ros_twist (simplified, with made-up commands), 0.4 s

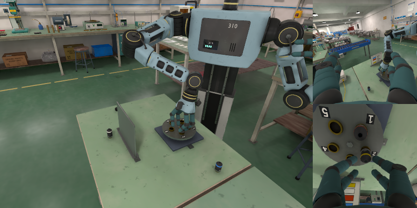R 348 -70 92, 25 -11 -96, 43 90 0, 32, tips 19 -24 131, 19 24 131, -19 24 131, -19 -24 131. L 309 290 476, 49 -87 -7, -87 -47 -16, 112, tips 19 66 131, 19 -66 131, -19 -66 131, -19 66 131. Base. Camera 975 134 596, -76 -40 -51, -47 88 2

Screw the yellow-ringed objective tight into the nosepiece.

right_twist: {linear: {x: -0.005, y: -0.002, z: -0.004}, angular: {x: -0.01, y: 0.00, z: -0.46}}
right_gripper: {position: 0.017}
right_thumb: {thumb_x: 0.000, thumb_y: 0.008, thumb_z: 0.000}
right_index: {index_x: 0.000, index_y: -0.005, index_z: 0.000}
right_middle: {middle_x: 0.000, middle_y: -0.005, middle_z: 0.000}
right_ring: {ring_x: 0.000, ring_y: 0.005, ring_z: 0.000}
left_twist: {linear: {x: 0.000, y: 0.000, z: 0.000}, angular: {x: 0.00, y: 0.00, z: 0.00}}
left_gripper: {position: 0.112}
left_thumb: {thumb_x: 0.000, thumb_y: 0.000, thumb_z: 0.000}
left_index: {index_x: 0.000, index_y: 0.000, index_z: 0.000}
left_middle: {middle_x: 0.000, middle_y: 0.000, middle_z: 0.000}
left_ring: {ring_x: 0.000, ring_y: 0.000, ring_z: 0.000}
cmd_vel: {linear: {x: 0.000, y: 0.000}, angular: {z: 0.000}}
